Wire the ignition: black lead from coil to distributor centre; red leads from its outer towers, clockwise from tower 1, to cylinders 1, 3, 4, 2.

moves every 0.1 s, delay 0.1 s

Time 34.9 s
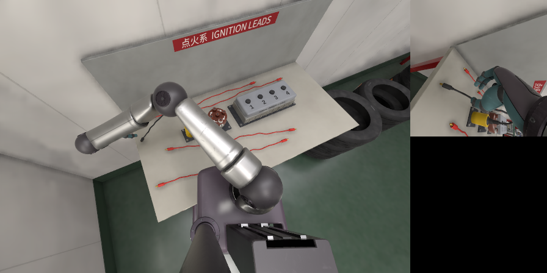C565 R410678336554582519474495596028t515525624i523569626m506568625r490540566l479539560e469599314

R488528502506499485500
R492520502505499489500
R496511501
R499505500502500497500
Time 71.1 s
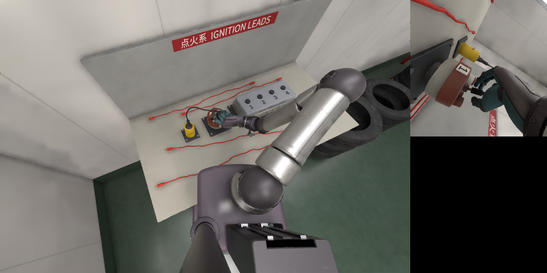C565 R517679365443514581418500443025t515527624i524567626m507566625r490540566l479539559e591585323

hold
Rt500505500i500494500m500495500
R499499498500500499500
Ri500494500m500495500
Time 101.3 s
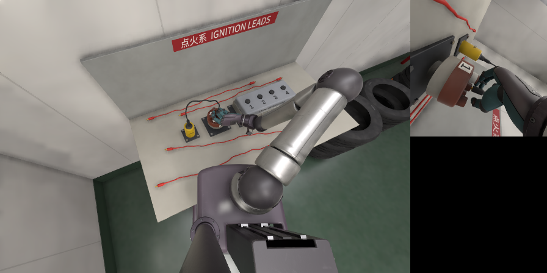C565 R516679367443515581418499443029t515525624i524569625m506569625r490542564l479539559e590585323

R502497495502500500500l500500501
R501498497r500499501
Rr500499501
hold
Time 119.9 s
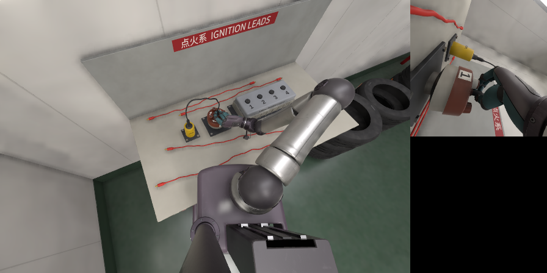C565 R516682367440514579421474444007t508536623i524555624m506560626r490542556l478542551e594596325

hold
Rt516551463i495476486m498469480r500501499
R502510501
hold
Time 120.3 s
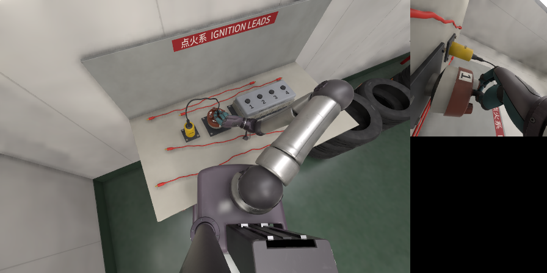C565 R516682366440514579421473444006t506536622i522554624m506560626r490543556l478542551e594596325

hold
R502505501504501492500
R501501501509501486500
R500497501513501482500
R500495500514500482500
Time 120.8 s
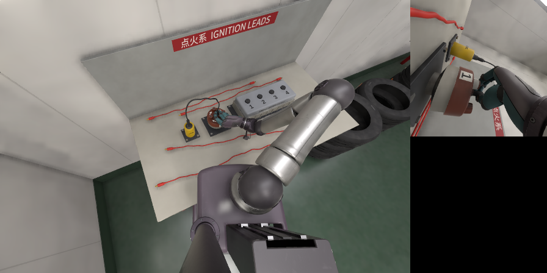C565 R516682366441515579420481444006t507536623i522555624m506559626r490543556l478542551e593593324

R500495500511500486500
R500495500i495474485m498471481
hold
R500496501
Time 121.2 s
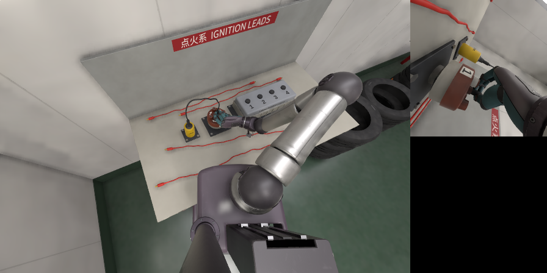C565 R516681366443515581418498442007t512535623i523556624m506558625r490543556l478542551e592587323

R500496501m498473482
hold
hold
R500497500t506545474i495480490m498479488
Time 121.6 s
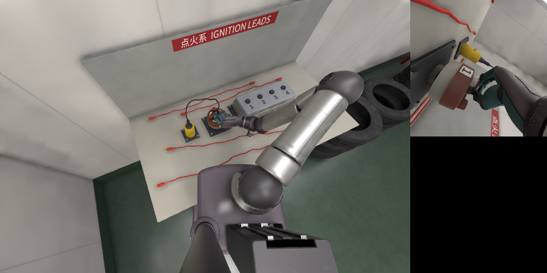C565 R516681365443515581418499442007t513535623i525556624m507558625r490543556l478542551e592587323

R500498499500500500500t501517494i498493497m500492496
Rt500499500i499501500m500501500
Rt500497500i499503500m499503500
R502498496t500496500i500504500m499504500
R504497492t501490500i500511500m499510499r500498504l500499501
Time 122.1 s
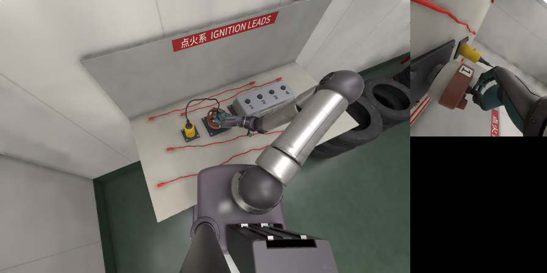C565 R516680365443515581418499442014t513531624i524559625m507561626r490543556l478542551e592587323

R510492484t502492500i500511500m499508499r500499503l501498505
R515483477498500498500t502496501i500506501m500505500r500498507l500499504
R520469471495500496500r500500504l500499503
R521456469491500492500m500499500r500500504l500500502
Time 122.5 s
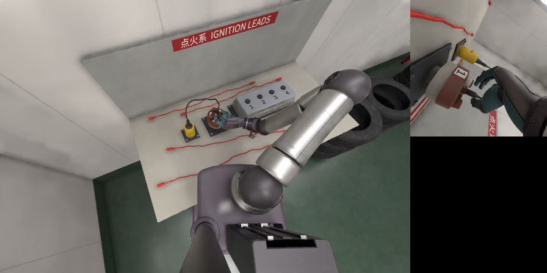C565 R520677360443517581418499443030t515524625i524569625m506569625r490541562l478540555e592581319

R518443472487500489500t500501500i499499500m500499500r500500502
R513434478483500487500r500500502l500500502
R509430485481500487500e436407444
R504431490482500487500r500499502l500500502e432420442
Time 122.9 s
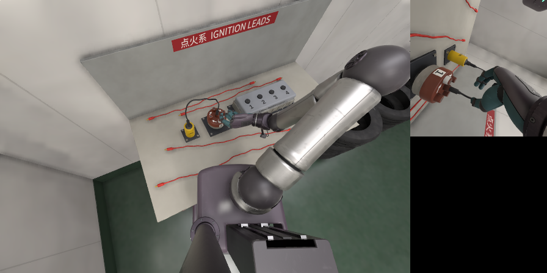C565 R525659353446536576418500442028t515525625i523568626m506568625r490541565l478540558e580553306

R502441494485500489500
R501455496488500492500l501500501
R501472497493500495500
hold
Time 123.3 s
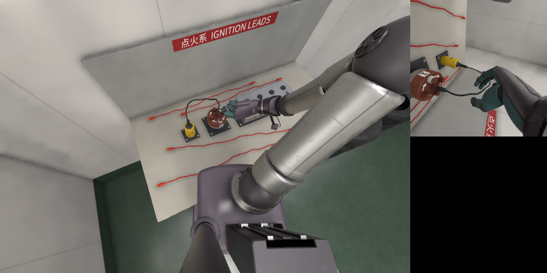C565 R526645352451552570418500443028t515525625i523568626m506568625r490540566l479540559e564538292

hold
hold
R500499499500500500500
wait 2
R499496500499502500500
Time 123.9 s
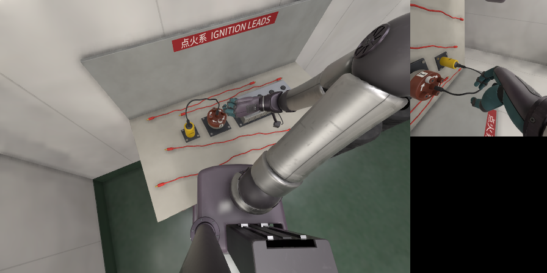C565 R526643351451553569418500442028t515525625i523568626m506568625r490540566l479540559e563537291

R498491500498504499500
R495482501496508497500
R492474502494511496500
R487465505491516495500
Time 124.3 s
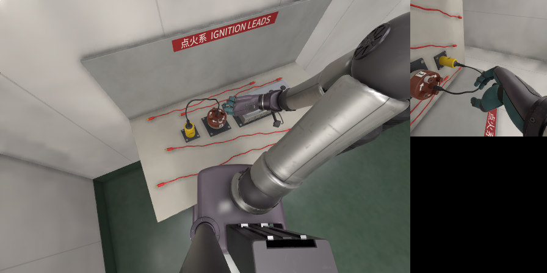C565 R525640352457556571415500448028t515525625i523568626m506568625r490540566l479540559e558534286

R482461508489519494500
R476461512488521494500
R471465515488521494500
R467474518488522495500
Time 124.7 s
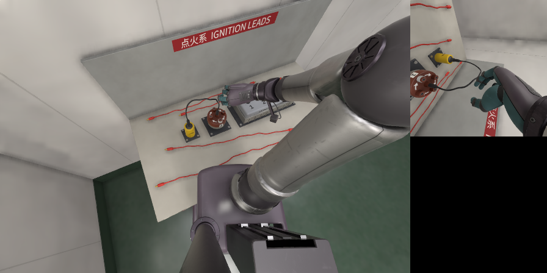C565 R520629355475567570406501466028t515525625i523568626m506568625r490540566l479540559e544528272

R463484521487522496500
R461496523487523497500
R460505524487522498500
R461514523487522499500
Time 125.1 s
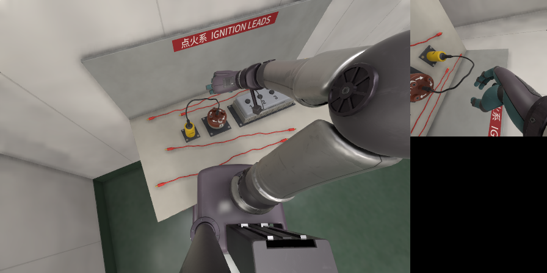C565 R509626362494577563401502488028t515525625i523568626m506568625r490540566l479540559e540528268

R463519523486522500500
R465525522486522500500
R466528522486523501500
R468531520487522501500
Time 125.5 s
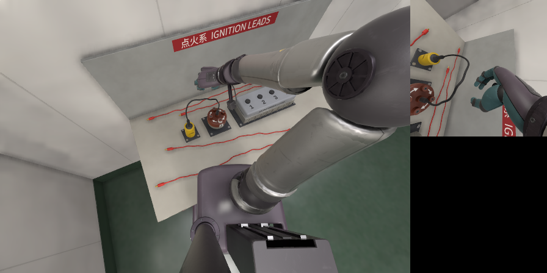C565 R499633368508586551401503510028t515525625i523568626m506568625r490540566l479540559e541529278

R469532519487523502500
R471533519487522503500
R472534518487523504500
R473535517487522505500
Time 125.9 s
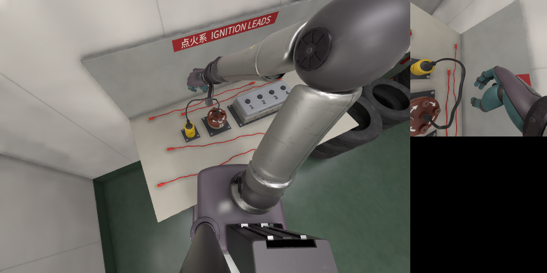C565 R490644374516592535406504533028t515525625i523568626m506568625r490540566l479540559e536533292

R475536517488522505500
R476537516488522506500
R478538515488522506500
R479539515488523507500
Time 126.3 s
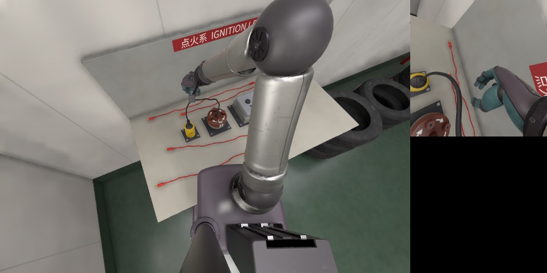C565 R483655378517597519415504553028t515525625i523568626m506568625r490540566l479540559e524539302

R480540515489523508500
R481541514490522509500
R483541513490522509500e480529533
R485542512491522510500e486530533
